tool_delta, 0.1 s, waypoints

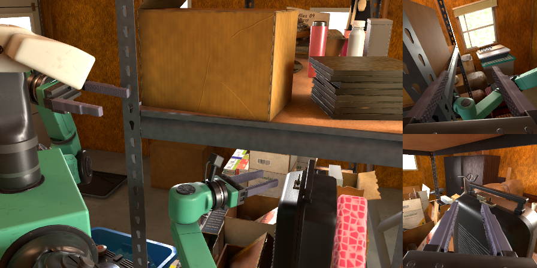R 156 408 845, 83 2 55, 55 7 -83, 41. L -172 180 706, 93 7 -37, -37 15 -92, 80. Camera 1653, 0 33 94, 100 0 0

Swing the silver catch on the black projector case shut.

R498495508487496493500 L500501501500500500500
